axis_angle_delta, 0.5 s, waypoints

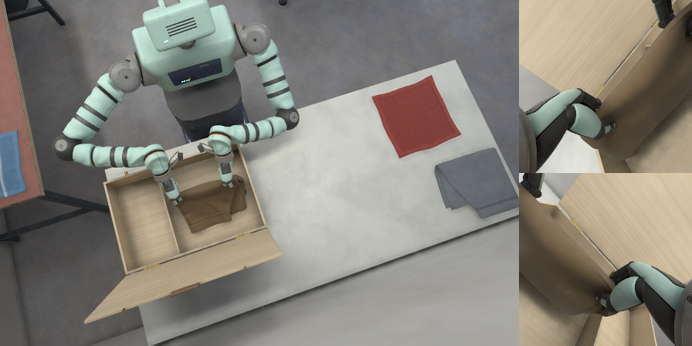R 486 -206 963, 11 0 -99, 99 0 11, 3, tips 14 36 103, 18 51 106, 2 51 105. L 487 -16 963, 11 -1 -99, -99 11 -11, 2, tips 15 -36 103, 18 -51 105, 1 -49 105. Base. Camera 747 17 2243, -19 7 -98, 31 95 1

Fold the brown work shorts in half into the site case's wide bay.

right position: 4.8 -0.1 5.8; rotation: -0.05 -1.00 0.02 1.9; gripper: 0.0; thumb: 0.5 3.3 -2.1; index: -0.1 -2.8 -1.5; middle: 0.2 -1.4 -0.7
left position: 4.8 0.1 5.9; rotation: -0.09 -0.35 -0.93 6.4; gripper: 0.0; thumb: 0.4 -3.2 -2.1; index: -0.2 2.8 -1.5; middle: 0.2 1.2 -0.6
